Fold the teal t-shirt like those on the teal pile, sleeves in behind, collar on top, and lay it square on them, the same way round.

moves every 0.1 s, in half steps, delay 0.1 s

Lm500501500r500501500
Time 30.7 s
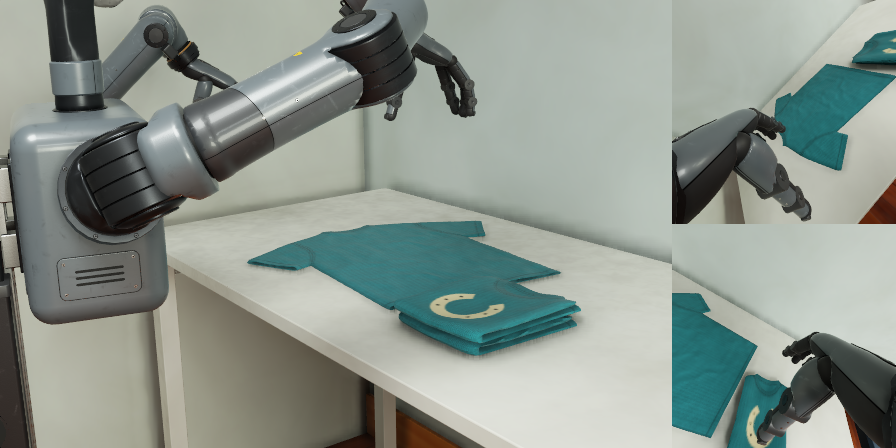C514 R535540602500600500594500533096t517487622i529606624m506607625r482607621e510511506 L444554677500600499406500467096t517513622i529394623m506393625r482393621e360567649

R498508501t500502501i500499501m500499500r500498500 L502506499t500498501i500501501r500503500
R497520502t500510503i500495502m500497501r500495500 L506516498t500490503i500505502m500503501r500505500
R494534502500498500500t500504501i500496501m500495500 L511526495500498500500t500496501i500504501m500504500
R492542503500496500500t500512503i499490502m500494500r500495500 L514534496500496500500t500491502i499509502m500504500r500504500
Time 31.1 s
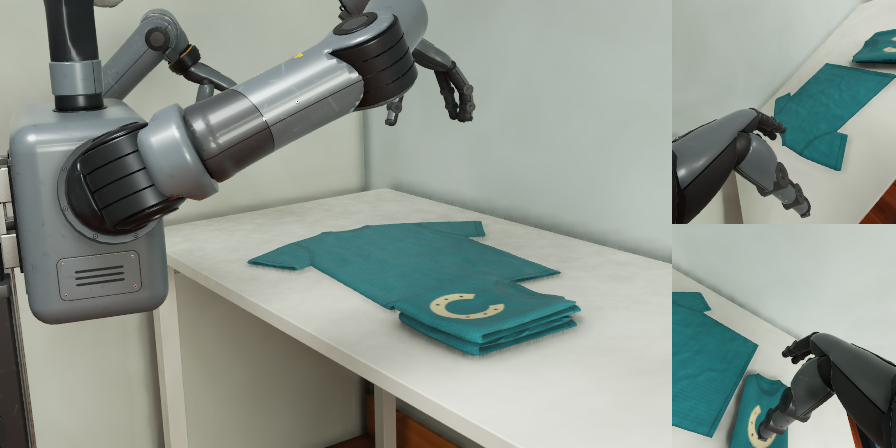C514 R535542602500600500594500534095t517492624i529603624m506605625r482603621e510512506 L445557677500600499406500467096t517508624i529397624m506395625r482397621e360568649

R492550503t500501500i500497500m500499500r500498500 L516540495t500501500i500503500m500501500
R492556505500498500500i500501500m500501500r500497500 L519544492500498500500t500499500r500503500
R490562507500496500500t500508501i500497501m500498500r500497500 L522548493500496500500t500489502i500504501m500503501r500504500
R489568505500496500500t500500499i500498499m500498499 L522552493t500499500i500501500m500502500r500502500
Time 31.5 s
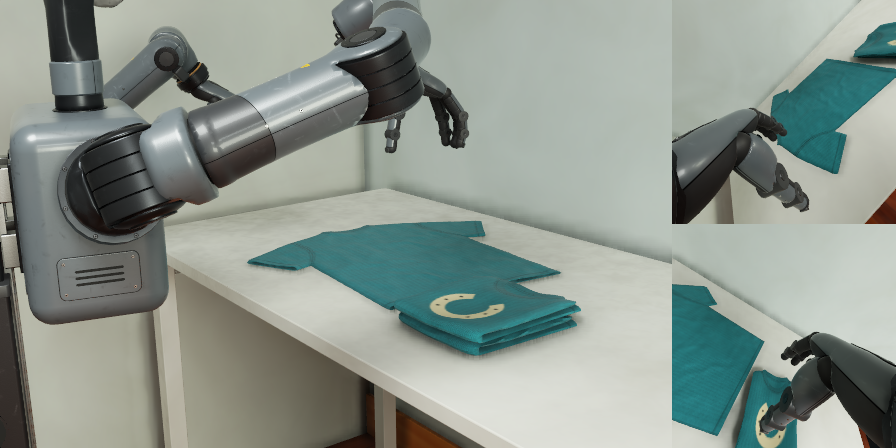C514 R533554603500600500593500536089t517496624i528600625m506603625r483599621e512516505 L449566676500600499407499464090t517505624i528402625m506397625r483401621e358570646

R489572505500496500500t500502499m500496500r500496500 L523556492502496499500t500498499i500503499m500503499r500504500
R487574506500496500500i500500499m500495500r500496500 L523558492502494499500i500501499m500503499r500504500
R485574507500496500500t500502499i500496500m500495500r500495500 L523558492i500503500m500504500r500505500
R485578507500496500500t500503500i500495500m500495500r500496500 L523560492500496500500t500497500i500504500m500505500r500504500
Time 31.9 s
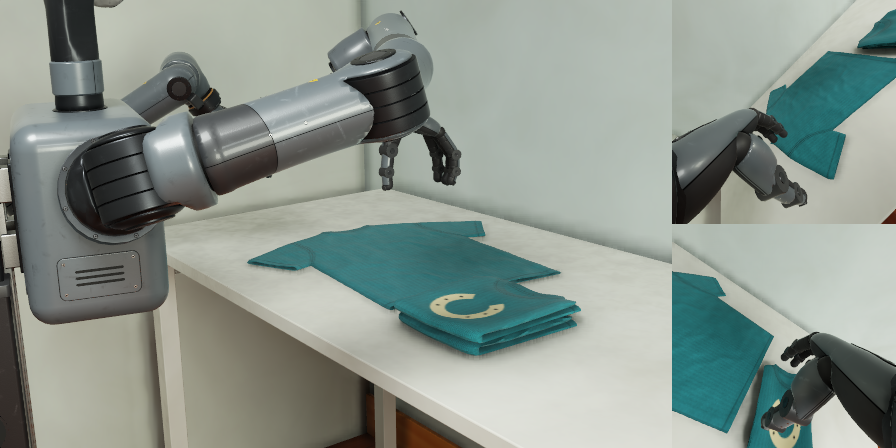C514 R530569605500600500592500539081t517499624i528596625m506597625r483595621e514522505 L454578674500600500408500461081t517501624i528405625m506401624r483406621e356573643

R487578506500494500500t500505500i500495500m500495500r500495500 L525562491500496500500t500495500i500505500m500505500r500504500e493500493
R489576505i500496500m500495500 L525560491500496500500m500505500r500504500
R487574506500496500500t500505500i500495500m500495500r500495500 L523558492502496499500t500496500i500504500m500505500r500505500
R487572506500496500500t500504500m500495500 L523556492502496499500t500496500i500504500m500505500
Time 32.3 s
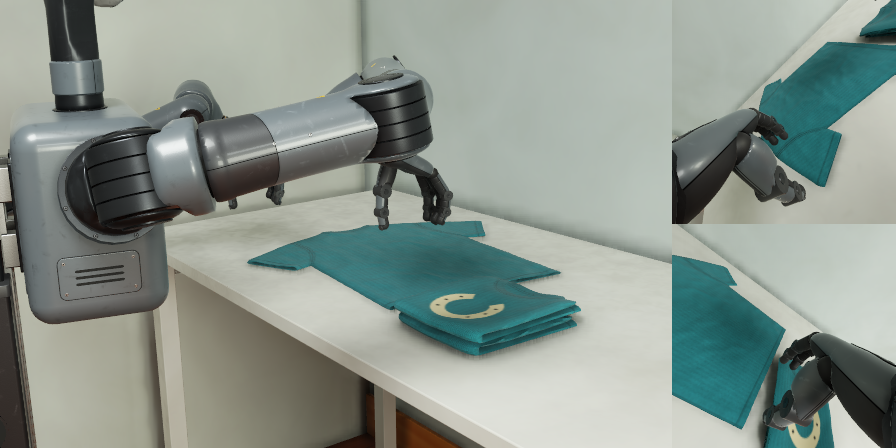C514 R527586606500600500591500542070t517504624i527589625m506591625r484589621e515528506 L459591672499600500409499458071t517496624i527410625m506407625r484411621e355573642

R489568505500496500500t500505500i500495500m500495500r500496500 L522554493500496500500t500496500i500505500m500505500r500504500
R489564505500496500500t500503500i500498500m500499500r500496500 L522550493500496500500t500496500i500504500m500505500r500503500
R492558505502496499500t500513500i499492500m500497500r500495500 L519544492502496499500t500496500i500505500m500505500r500505500
R492552505t500502500i500497500m500497500r500498500 L516540495501496497500t500496500m500505500
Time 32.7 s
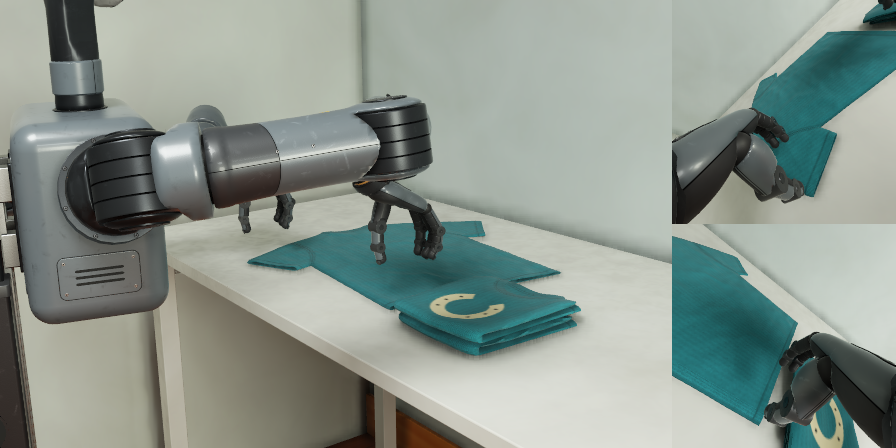C514 R525600607500600499589500545060t517509624i527585625m506587625r484584621e516535508 L464602671499600500410499456061t517492624i527416625m506414625r484415621e356575642

R491542504500498500500t500504500i500495500m500495500r500496500 L514534496t500496500i500505500m500505500r500505500
R494534502500498500500i500498500m500495500 L512528497500498500500t500496500m500505500
R496524500t500503500m500499500 L508518497m500501500
Rt500510499i500494500m500498500 Lt500489499i500506499m500503499
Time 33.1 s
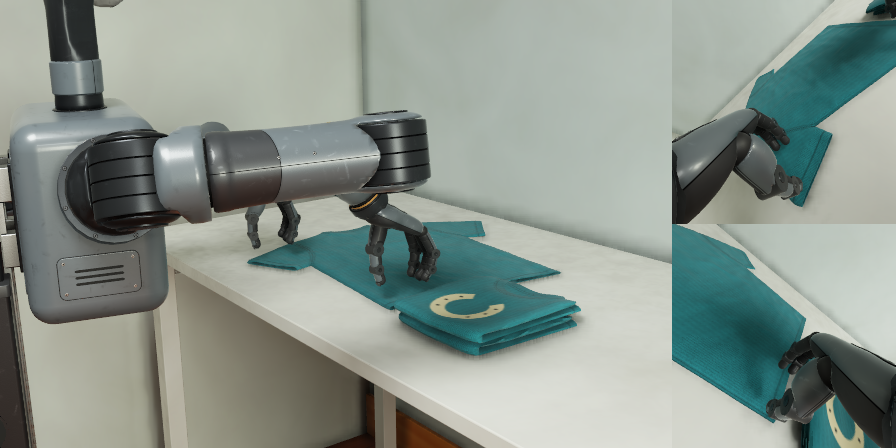C514 R523609608500600500589500546049t517514624i526579625m506581625r484580621e516539510 L467609670500600500411500454051t517487624i526421625m506420625r484421621e357576642

R500500500t499500500i500499500m500498500 Lt500499500i500500499m500501500
Rt500497500i500501500 Lt500495500i500502500m500503500
Lt500504500i500497500m500500501
R500502500 L500504500i500498501
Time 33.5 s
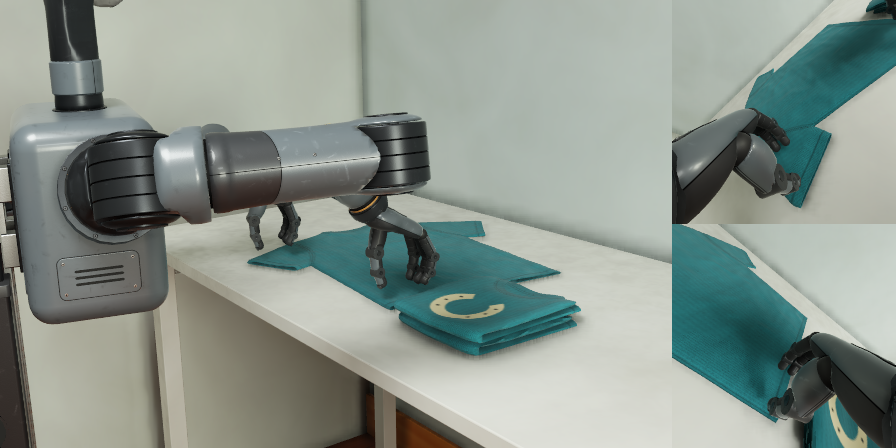C514 R523610608500600500589500546046t517516624i526578625m506580625r484580621e516539510 L467609670500600500411500454044t517482624i526423624m506422624r485421621e358577642

R500508500 L500510500m500499500
R498516501 L500514500
R499520503 L501518502
R501518502 L501518502
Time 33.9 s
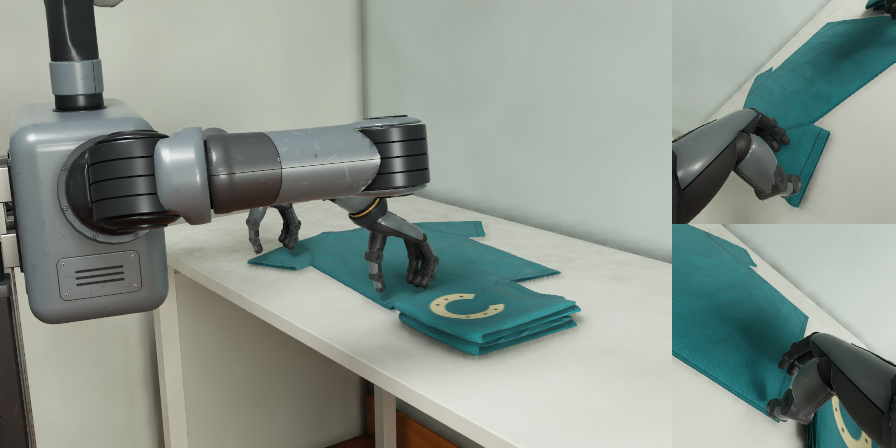C514 R523612608500600500589500546048t517515623i526578625m506579625r484580621e516540511 L467612670500600500411500454048t517485623i526421625m506421625r485421621e357577642

R500516500 L502516499
R499510498 L502510499
R500504500e502510496 L500504500
hold
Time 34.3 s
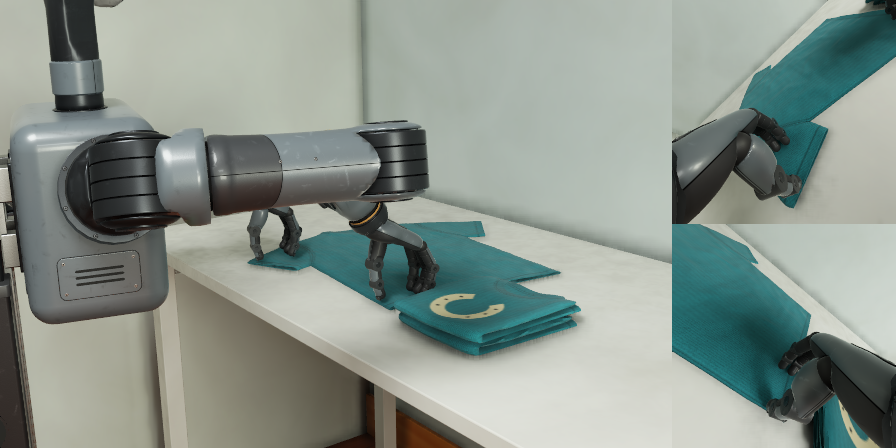C514 R523615609500600500589500546048t517515623i526579625m506579625r484580621e515542511 L467615670500600500411500454048t517485623i526421625m506421625r485421621e358578641

hold
hold
R497502499
R497504499 L500504500
R500506500 L500506500
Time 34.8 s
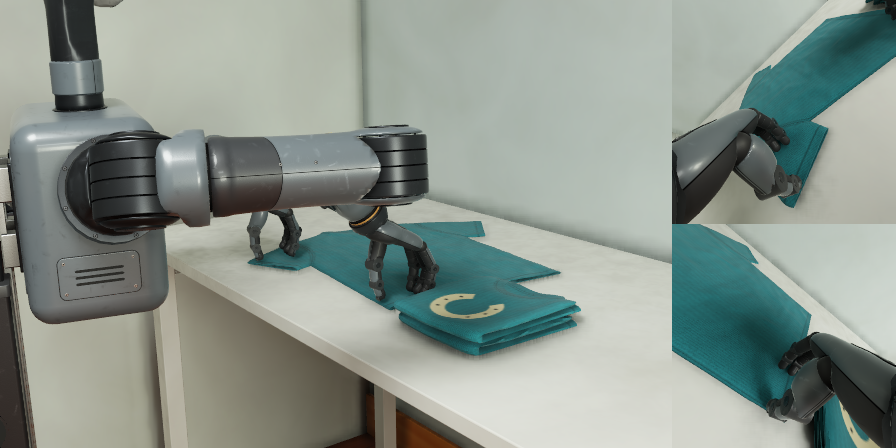C514 R523615609500600500589500546048t517515623i526579625m506579625r484580621e515543511 L467615670500600500411500454048t517485623i526421625m506421625r485421621e357578641

R502506499 L500506500
R500508500 L500506500
R500506500 L500508500
R500506500 L500508500
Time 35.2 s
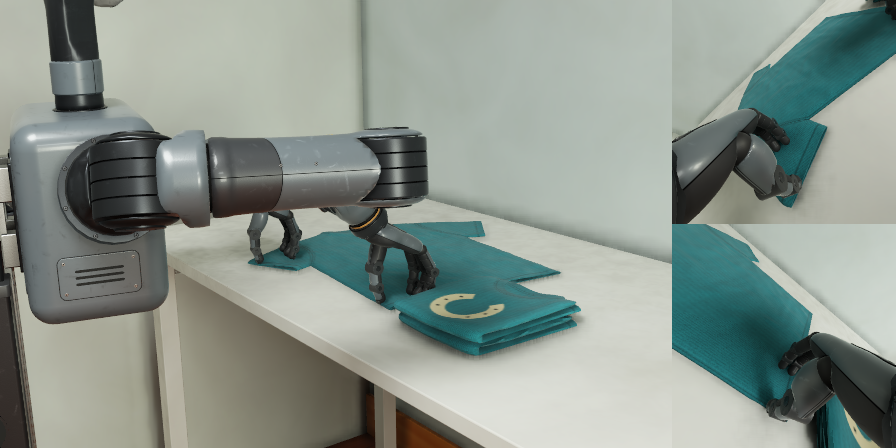C514 R523617609500600500589500546048t517515623i526579625m506579625r484580621e515544511 L467616670500600500411500454048t517485623i526421625m506421625r485421621e357578641

R500506500 L499506498
R500508500 L499508498
R500510500 L500508500
R500508500
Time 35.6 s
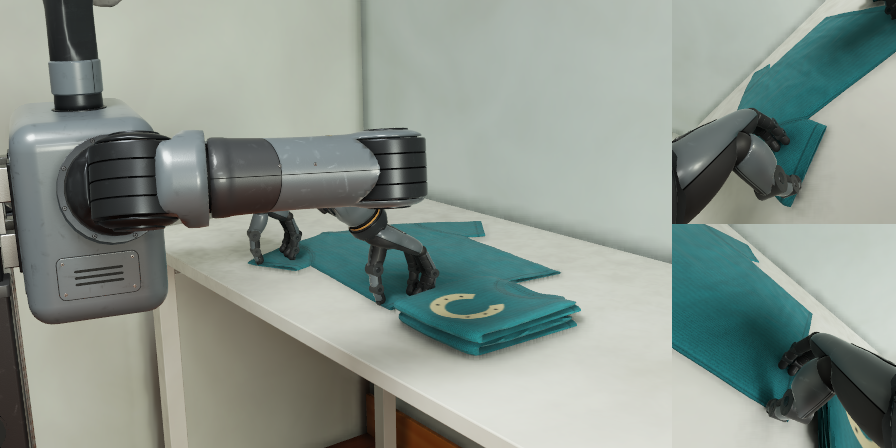C514 R523617609501600501589499546048t517515623i526578625m506579624r484580621e515544512 L467617670500600500411501454048t517485623i526421625m506421625r485421621e357578641

Ri500501500 Li500500499
hold
Lt500500501
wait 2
Rt500503500i500498500m500498500r500497500 Lt500498500i500503501m500503500r500502500
R503508501t500509499i500496500r501494500 L501508502t500494499i500503500m500502500r501506500
R504508502t501519497i499490499m500495499 L504508502498500501500t501483497i499509499m500505499
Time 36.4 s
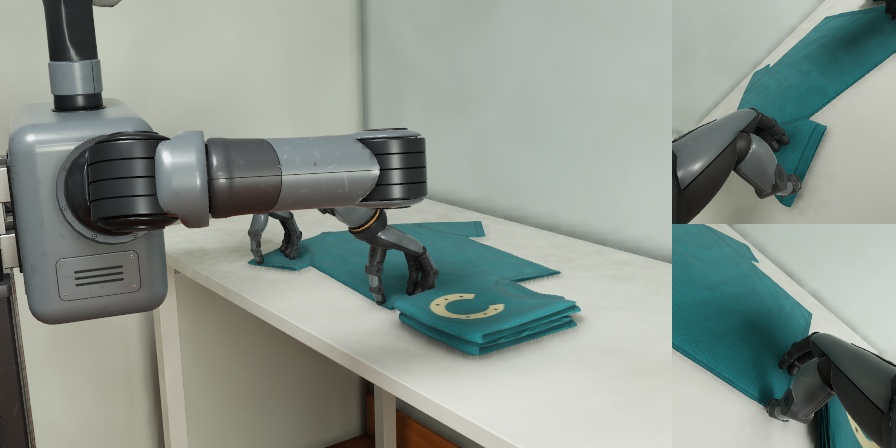C514 R523617609501600501589499546046t517515623i526578625m506579624r485578621e515544512 L467617670500600500411500454047t517485624i526422625m506422625r485422621e358578641

R504508502t502531492i499482497m500491498r500495500 L505508504t503469492i499515497m500508498r500505500
R504508502t503533489i498479495m500488498r500495500 L505506504t504464488i498520495m500511497r500503500
R503506501t502522491i499483495m500489498r501493500 L504506502i499517496m500511498r500505500
R503504501t501506499i499492499m500492500r501492500 L503504501t501490497i499510498m500508499r501507500
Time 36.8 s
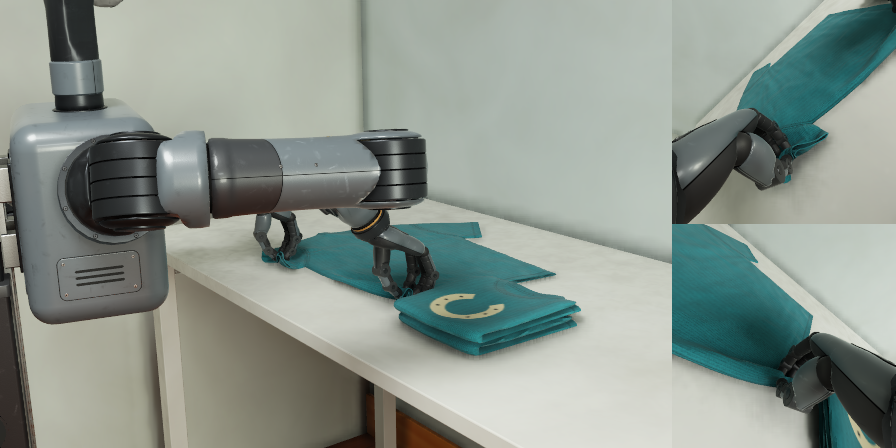C514 R524617609501600501589499546003t518545617i525562622m506568622r485571621e515544512 L468618670499600500411499454002t519454616i525438621m506432622r485428621e359578642

R503506501t500499502i500495500m500496501r501493500 L503504501t500500502i500506500m500504501r501507500
R506506501t500497502i500496500r500495500 L504504502t500502502i500504500m500502501r501507500
R506508501t499496502i500498500r500495500 L505506504499500503500t499505503i500503500m500501501r501506500
R506508501t499496502 L505508504t499505503i500501501m500501501
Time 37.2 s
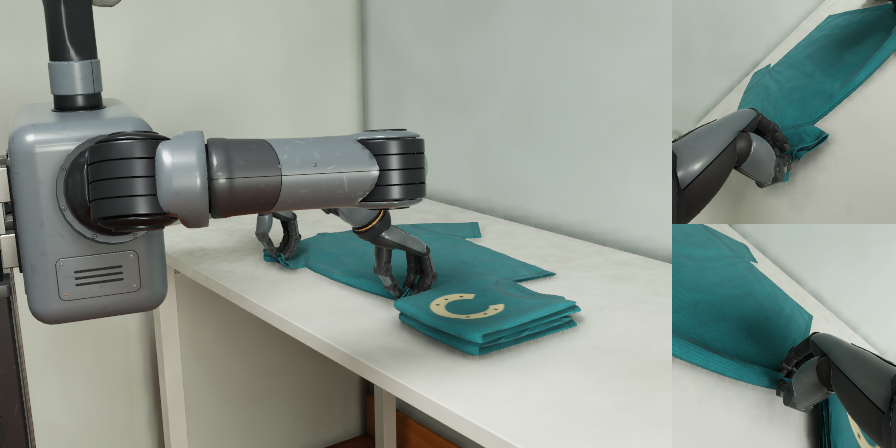C514 R524617610501600501589499546003t518542619i525559623m506563623r486563621e515544512 L469617671500600500411500454000t518456618i525440622m506438622r486437621e359579642

R506508501t499495502i500501501m500500501r500499500 L505508504t499506503i500499501m500500501r500503500
R507508503t499491504i500504502m500500502r500502500 L504508502t500502501i500499501m500500501r500502500
R508508502t500497502m500502502r500499500 L504508502t500497499i500501500m500502500r500502500
R508508502t501508498i500499500m500500501r500498500 L505508504t501493498i500503500r500502500
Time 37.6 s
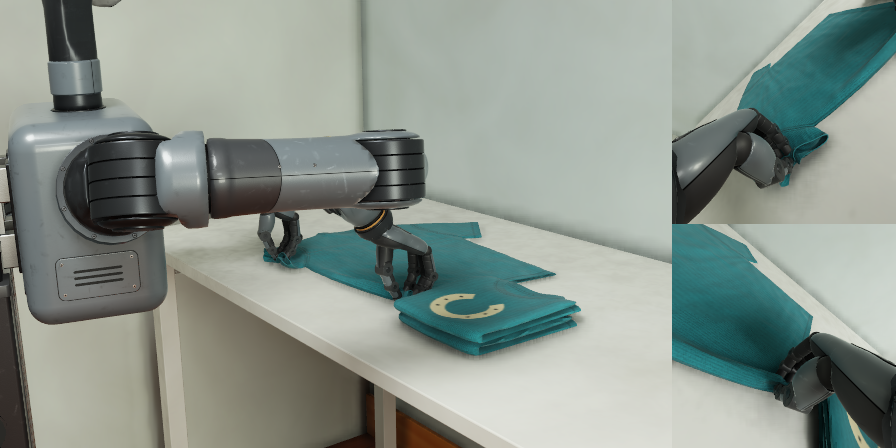C514 R525617610501600501589499546008t517536622i525559623m506561623r486561621e515545513 L470617671499600500411499454002t518459620i524443622m506439623r486441621e360578643

Rt502521492i499490496m500496498r500496500 L505508504t502484494i499508498m500505499
R507508503t504528487i499485494m500493497 L505508504t503478490i499511496m500506498
R507508503t504528485i499484493m500492497 L505508504t504474487i499514494m500507498r500502500
R507508503t505529484i499484493 L505510504t504474486i499516493m500507497r500502500
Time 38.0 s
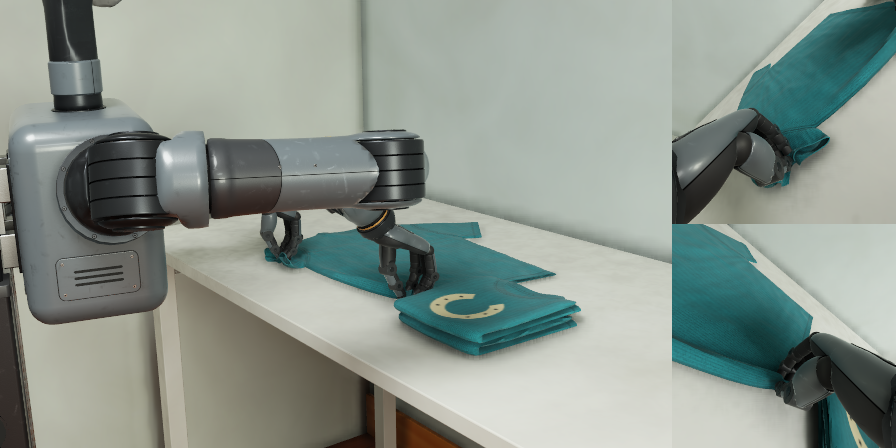C514 R526617611500600500589499546001t517541621i525558623m506560623r486557621e515545513 L471617671499600500411499454000t517456620i524444623m506443622r486442621e361579644

R507508503i499483493m500491497r500499500 L505508504t505474486i499517493r500503500
R507508503t505529484 L505508504t505473485m500508497
Ri499482493r500499500 Li499518492r500502500
Rt505530484m500490497r500499500 Lm500509497
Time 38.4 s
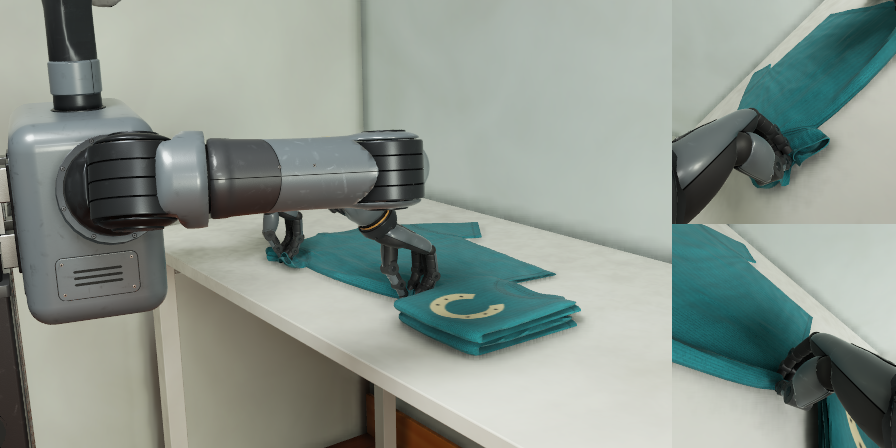C514 R527617611501600501589499546000t517542621i524558623m506560623r487556621e515545513 L471617672499600500411499454000t516455620i524444623m506444623r487445621e362579645

Ri498482492m500490496 Lt505473485i498519492r500501500
Rt505531483i498481492r500499500 Lr500501500
Rm500490496r500499500 Lt505472484m500509496r500501500
Lm500509496r500502500
Rr500499500 Lt506471484i498519491
Rm500489496
Rt506532483 L501508502
R503506501 L501500502m500510495
R503502501498500504500i498481491r500499500 L504492502498498501500i498520491
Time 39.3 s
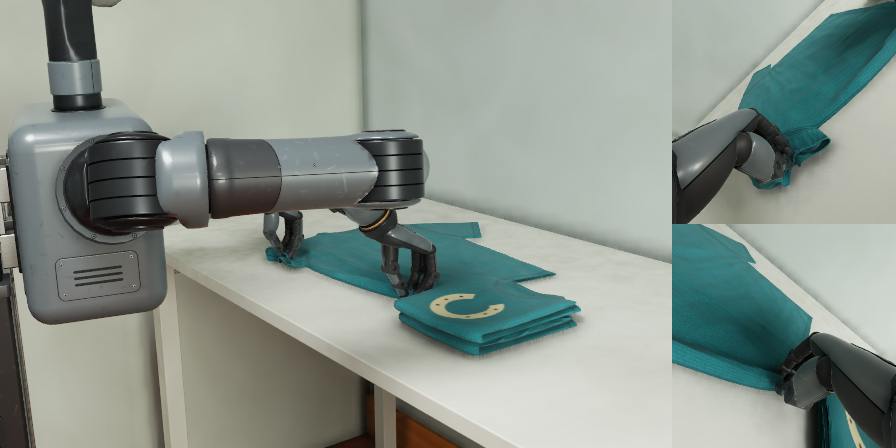C514 R527617611501600501589499546000t516541622i524557624m506559624r487554621e515545513 L471617672499600500411499454000t516455621i524444624m506444624r487448621e362579645

R503498501496500505500t506532482i498480491 L507482503t506471483
R503494501496498505500m500488495 L509472503
R503488501498498504500t506532482 L510466505499500503500r500501500
R504486502499500506500 L514462507498500504500
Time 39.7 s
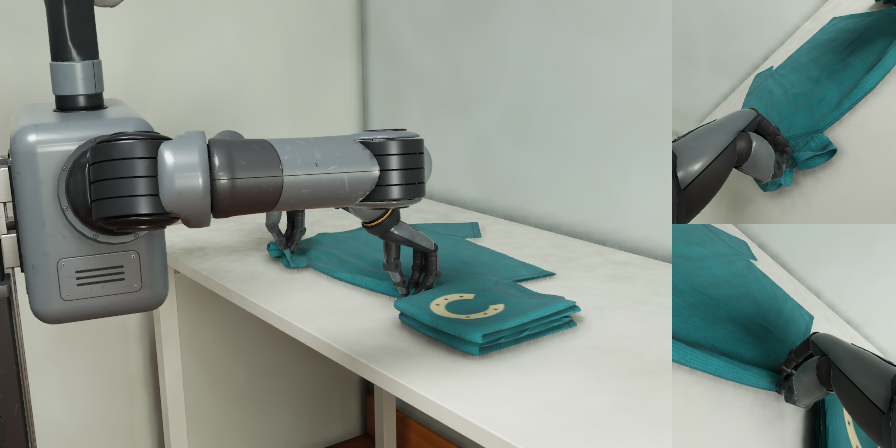C514 R527616611498600498588503547000t516542622i524557624m506559624r487553621e515544513 L473613673498600499412498453000t516455621i524444624m506444624r487448621e363578646

R506486501497500507500r500499500 L518460510498500504500
R507486503495500508500t506532482 L526458514498500504500
R510484505495500508500 L538454518497500507500
R513486508495500510500i498480491 L546454523495500508500
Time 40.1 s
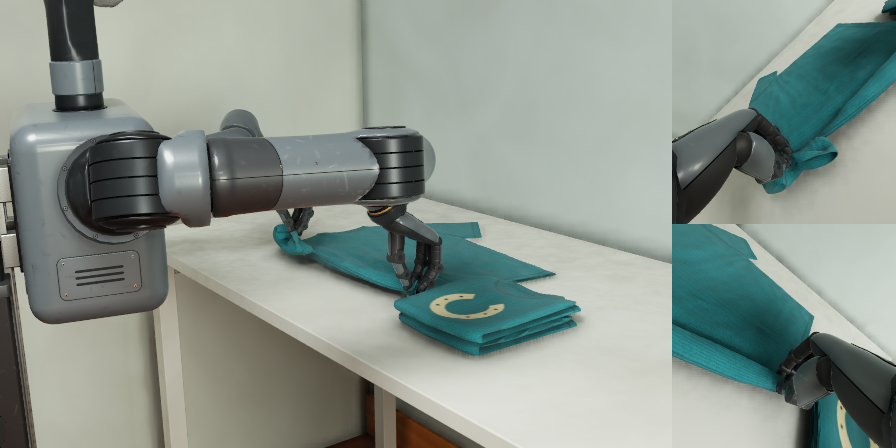C514 R528613612493600496588508546000t515543621i524557624m506559624r487553621e515544514 L477604675495600497412494453000t516455621i524444624m506444624r487449621e369574652

R517490508493500512500 L552462526494500509500
R518492510494500513500 L557470530494500509500
R519492511494500513500 L562476534495500510500
R521494510494500513500 L564482537495500510500
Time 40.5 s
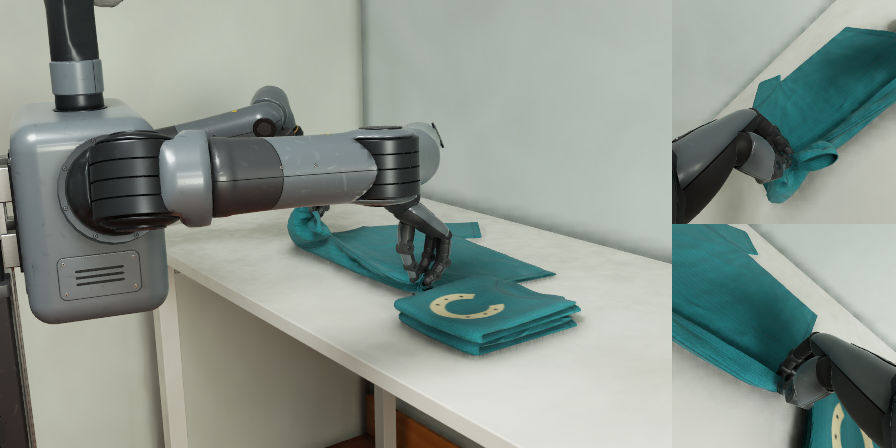C514 R532611613484598491587518546000t514543621i524556624m506559624r487552621e514544517 L489597681488599493412486454000t516455621i524444624m506444624r487449621e383566661

R521498510494500513500 L564494537495498510500
R521502510494500513500 L565506534495498510500m500511495
R521504510493500512500 L563518531495500510500
R519506511493500512500 L560526530495500510500
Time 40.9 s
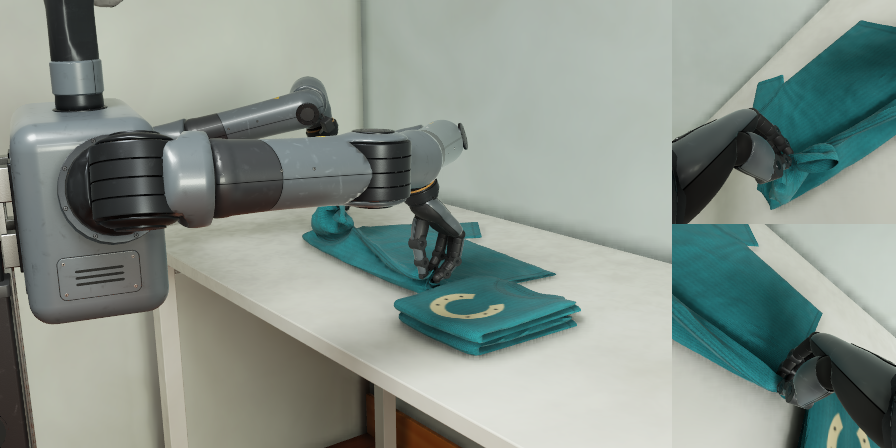C514 R536611616474596486585529545000t514543621i524556624m506559624r487552621e511546522 L502596689478597488415475454000t516455621i524444624m506445624r487449621e402562665

R518506510495500510500 L553530527494500509500t506470483i498521490
R515508509495500508500 L546530523495500508500
R514508507497500507500 L541532519497500507500
R512506507497500507500 L535534518497500507500
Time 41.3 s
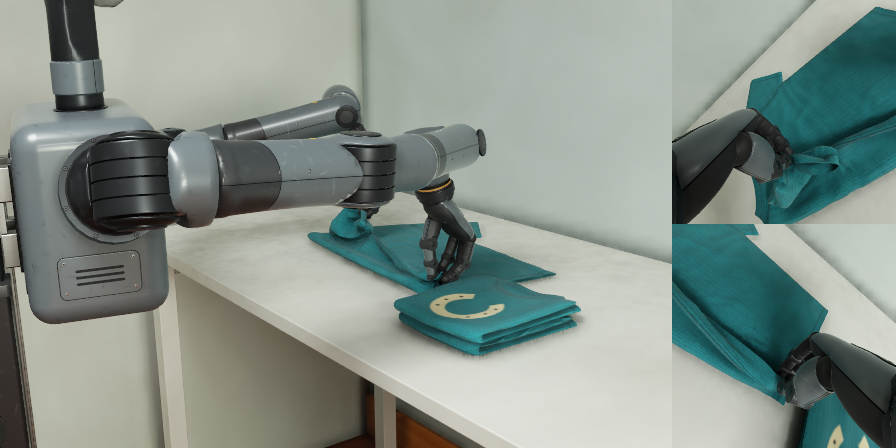C514 R539612618467593482582537543000t514543621i524556624m506559624r487552621e507548530 L513603694471594484417467456000t516454621i524444624m506445624r487449621e420564664

R510506505496500505500 L529534515498500504500
R509508503498500504500 L524532511498500504500r500501500
R507506503499500503500 L518528510
R506504501499500503500 L514522507499500503500
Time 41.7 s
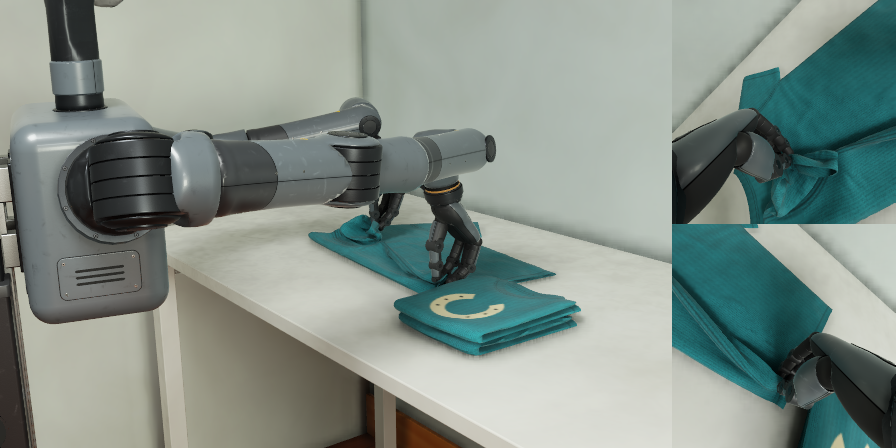C514 R541614618463591480580542542000t514543621i524556624m506559624r487552621e503549536 L519610697467593482418463457000t516454621i524444624m506445624r487450621e432565660

L507512503
R501502502
hold
hold
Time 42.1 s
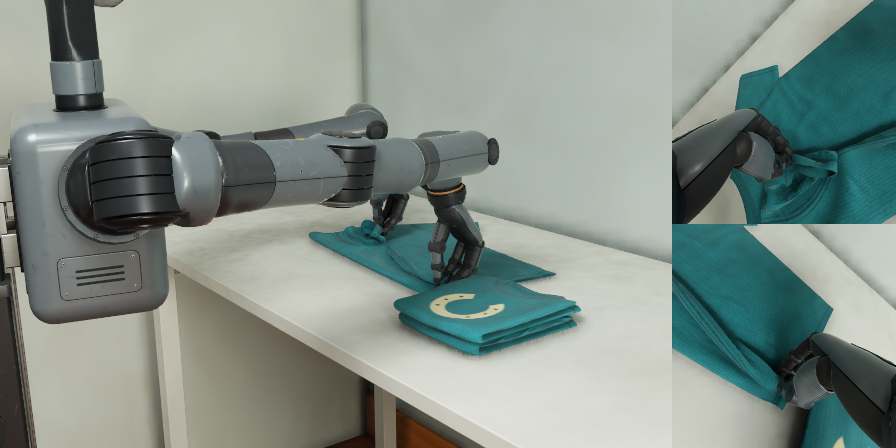C514 R542614619462590480580543542000t514543621i524556624m506559624r487552621e501549539 L520612698466592482418462457000t516454621i524444624m506445624r487450621e435565659

hold
hold
hold
R499498498503500493500t507531483 L500502500504500495500t506471483
R499498498507500486500t506521490i499486494m500491496r500502500 L500502500505500490500t504480490i499515493m500507496r500497500
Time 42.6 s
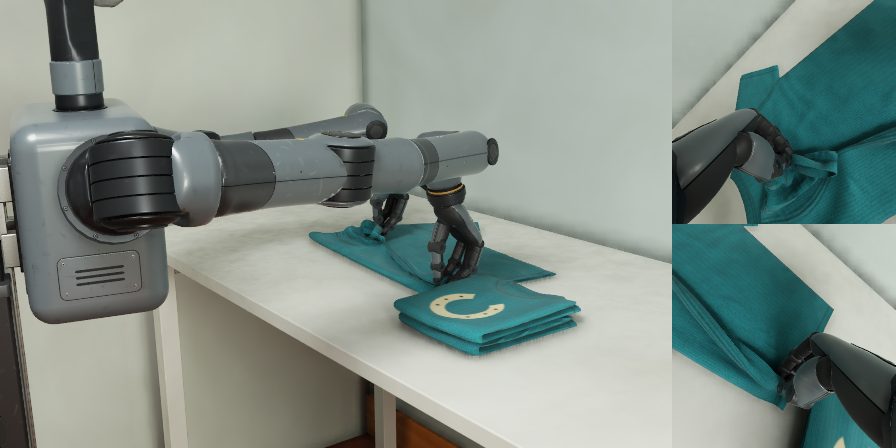C514 R542614619463591480580542542000t514543621i524556624m506559624r487552621e500549539 L520612698467593482418462457000t516454621i524444624m506445624r487450621e435565659

R501500497508500483500t504503499i500497499m500498499r499506500 L500502500507500488500t502500499i500503498m500500499r499492500
R502500499509500485500t503492502i500503500m500501500r499507500 L503502501507500488500t501509502i500498500m500498500r499492500
R504500502507500486500t503486502i501508500m500505500r499509500 L504504502505502490500t501517503i501492501m500492501r499489500
R505502504507500486500t502489502i500505500m500502500r500503500 L505504504505502490500t501513503i500495501m500495501r500496500
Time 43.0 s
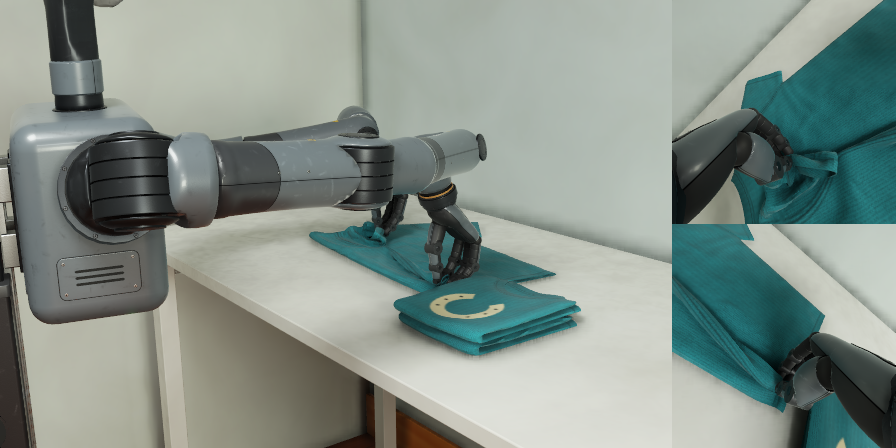C514 R542614619474596486585529545004t516539622i524558624m506559624r486558621e506548531 L521613698475596487415471455000t517459622i524443624m506443624r487443621e430567660

R505500504507500486500t500489501i501508501m500506500r499506500 L507502503505500490500t500511501i501493500m500492500r499493500
R506500501507500488500t500496500i500503500m500503500r500503500 L505502504506500491500t500502500i500499500m500498500r500498500
R508498502507500488500t499495500i501506500m500506500r499507500 L507500503506500491500t500505500i501494500m500494500r499493500
R508500505505500490500 L508502505503500491500t500504500m500495500
